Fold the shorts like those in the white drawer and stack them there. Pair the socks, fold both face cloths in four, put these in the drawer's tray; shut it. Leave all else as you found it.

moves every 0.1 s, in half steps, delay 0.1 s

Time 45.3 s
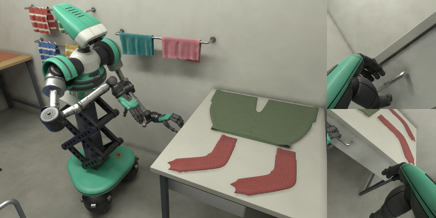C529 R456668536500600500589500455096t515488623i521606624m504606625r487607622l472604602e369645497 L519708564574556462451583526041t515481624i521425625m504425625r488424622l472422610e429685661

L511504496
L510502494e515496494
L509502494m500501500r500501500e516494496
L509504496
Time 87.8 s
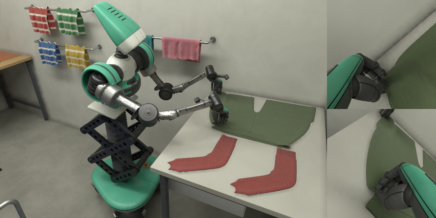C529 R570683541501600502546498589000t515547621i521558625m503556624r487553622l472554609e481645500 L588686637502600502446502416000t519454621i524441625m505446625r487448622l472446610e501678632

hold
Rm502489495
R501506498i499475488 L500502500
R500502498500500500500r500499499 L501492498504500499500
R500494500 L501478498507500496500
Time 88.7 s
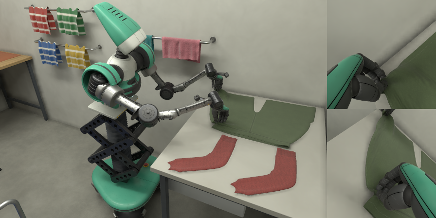C529 R570679541501600502547498588000t515547621i520558626m504555625r487552622l472554609e480644499 L589678636506599508445510417000t518453621i522441626m505447624r487448622l472446610e502677632

R496476501502502500500 L499454496513502493500t503468479i498526488
R494476501502504500500 L501454496513502493500e509494487
R494476501502504500500 L501454498512502491500r500501500l500501500e508494482
R494476501502504500500 L500454498510502491500i499527488
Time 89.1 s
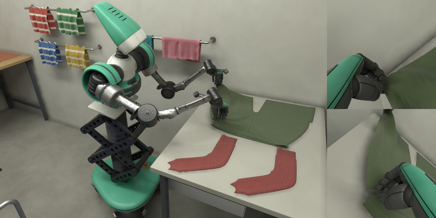C529 R569674542502600504549496587000t515547621i520558626m504555625r487552622l472554609e480644498 L589668635511598517445521419000t518452621i520440626m504449623r487449622l472447610e505675631

R494474501501504498500 L500456498511502493500
R495476503 L501456498513500493500
R495476503502502500500 L501454496512502491500m501509496
R495478503504502499500 L501460498510502491500e507494488
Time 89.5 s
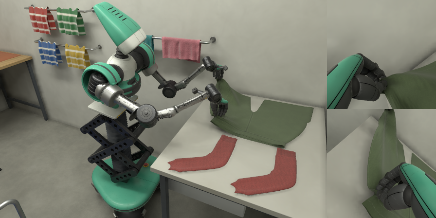C529 R568669542503600504550495586000t515547621i520558626m504555625r487551622l472554609e479643496 L590658635517595525446531422000t518452621i521441626m504449623r487450622l472448610e507674630

R494482501502502500500 L501466498509502494500e503496481
R496488501500502500500 L500478498505500497500r500501500l500501500e502498485
Li499527487e500500494
L500498500502500500500
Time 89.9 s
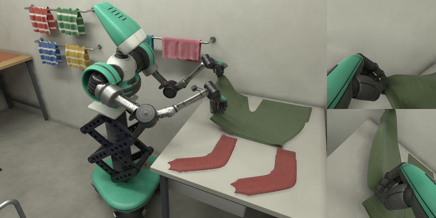C529 R567666543503600506552494585000t515547621i520558626m504556625r487551622l472554609e479643495 L590652635521593530446537424000t518452621i521441626m503450624r487450622l472448610e508672628

L500500500
hold
hold
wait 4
R496492501502502500500 L500488500501500498500
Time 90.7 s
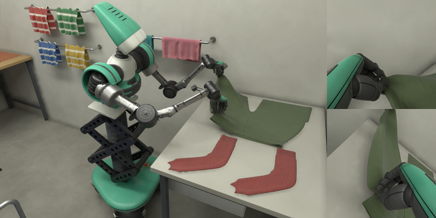C529 R567666543503600505551494586000t515547621i520558626m504555625r487551622l472554609e479643495 L590652635521593531446537424000t518452621i520441626m503450624r487451622l472449610e508673628

R495484503 L500478500503500497500
R493476504501502498500 L500466498507502494500
R491472504501502498500 L500460498509502494500
R489470507 L500458498509502494500
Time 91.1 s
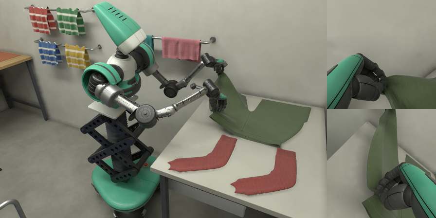C529 R566662543504600507552492585000t515547621i520558626m504556625r487551622l472554609e478642494 L590647634524591534447541426000t518452621i520441626m503450624r487451622l472449610e510671628

R491468506502502500500 L501458496509500494500
R491468506504504499500 L501456496509500494500e512486491
R491470506 L501456498509502494500t504467479e511488487
R489470507501502498500 L501456496509502494500e508490484
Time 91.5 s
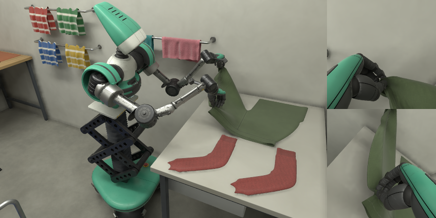C529 R564655545505600508554490584000t515547621i520558626m504556625r487551622l472554609e478641493 L591636634529587540448549430000t518452621i520440626m503450624r487451622l472449610e513668626

R491470506501502498500 L500458498508502492500e509490487
R491470506502504500500 L500456498508502492500e511486495
R489470507502502500500 L501458498509502494500e515484500
R491468506503502497500 L501458498509500494500e517482502
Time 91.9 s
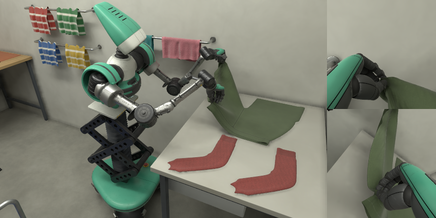C529 R562650546506599509556489582000t515547621i520558626m504556625r487551622l472554609e478640492 L591628633533583544450555433000t518451621i520440626m503450624r487451622l472449610e515666625

R491470506 L501458498509500494500
R491470506502504500500 L501458498509502494500
R491470506502504500500 L500458498507502494500
R491474506 L500464498507500494500i499528487
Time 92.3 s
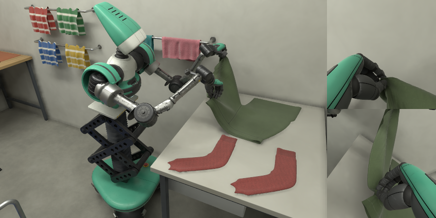C529 R560644548507599511557487581000t515547621i520558626m504556625r487551622l472554609e478639491 L592620633537579549452561437000t518451621i520440626m503450624r487451622l472449610e518663625

R493480504501500498500 L500474498505500495500
L500486500
R498496500
hold
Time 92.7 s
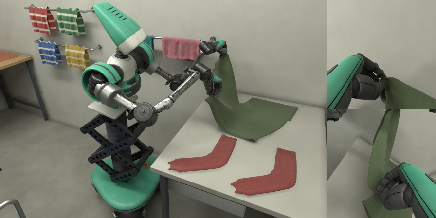C529 R559641549508599512557486581000t515547621i520558626m504555625r487551622l472554609e478638490 L592615633539577551453564439000t518451621i521440626m503450624r487451622l472449610e520660625

hold
hold
hold
R498498500
hold
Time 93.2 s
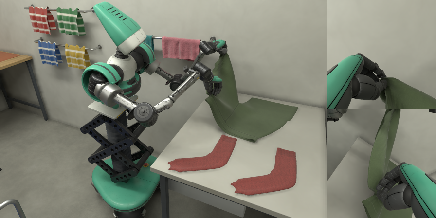C529 R559640549508599512557486581000t515547621i520558626m504555625r487551622l472554609e478638490 L592615633539577551453564439000t518451621i521440626m503450624r487451622l472449610e520660625

R498498500500502500500
hold
hold
hold
hold
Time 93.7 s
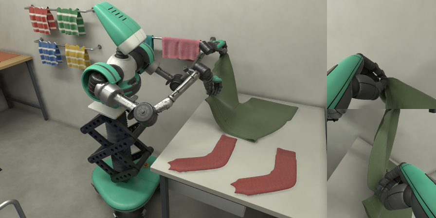C529 R559640549509599512558486580000t515547621i520558626m504555625r487551622l472554609e478638490 L592615633539577551453564439000t518451621i521440626m503450624r487451622l472449610e520660625

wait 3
L498496500
R500498500 L498492500502500500500
L498486500503500497500e500498490
R500496502 L498480500503500497500
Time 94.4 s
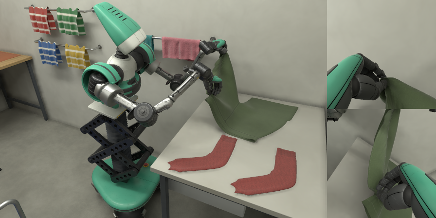C529 R559640549508599512558486580000t515547621i520558626m504556625r487551622l472554609e478638490 L592614633539576552454565440000t518451621i521440626m503450624r487451622l472449610e520660625

R501496504 L496476501503500497500
R503496503 L496472501503500497500
R503496503 L497472503503500497500e505492488
R501496504500498500500e502492500 L497472503503500497500e503492487
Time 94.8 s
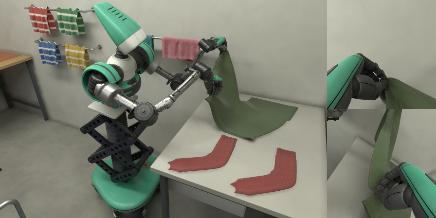C529 R560640549508599512558486580000t515547621i520558626m504556625r487551622l472554609e479637491 L592608633541574553455567441000t518451621i521440626m503450624r487451622l472449610e521658622

R500498502 L496474501505500497500
L496476501
R500500502 L499484502503500497500
hold
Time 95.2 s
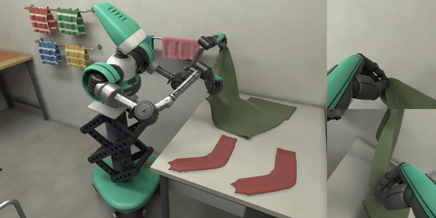C529 R560639550508599512557486581000t515547621i520559626m504556625r487551622l472554609e479636491 L591604633542572555456570443000t518451621i521440626m503450624r487451622l472449610e522656622

hold
L498498500
Lm502508495
hold
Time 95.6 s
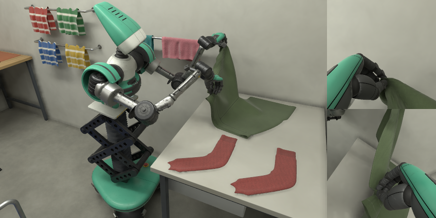C529 R560640550508599512557486581000t515547621i520559626m504556625r487551622l472554609e479636491 L591603634542571556456570443000t518451621i521440626m503450624r487451622l472449610e522656622

Lm501509495
hold
hold
hold
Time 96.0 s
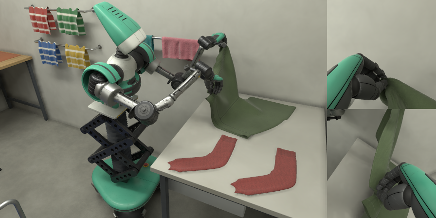C529 R560640550508599512557486581000t515547621i520559626m504556625r487551622l472554609e479636491 L591603633542571556456570443000t518451621i521440626m504450624r487451622l472449610e522656622

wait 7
R496506501498500500500 L502508500496500501500
R493514504 L505518497495500503500
R489522505499498502500 L507528496493500506500
R487526505497496503500 L509534494491500506500
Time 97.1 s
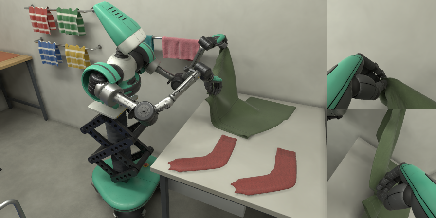C529 R559642550508599511557487581000t515547621i520559626m504556625r487551622l472554609e479637491 L592606633541574554455568442000t518451621i521440626m504450624r487451622l472449610e522657621

R487528505497496503500 L509538494489500507500
R487530505496496501500 L509540494488500509500
R487530505496496501500 L509540494488500509500
R485528508497496503500 L509540494489500507500
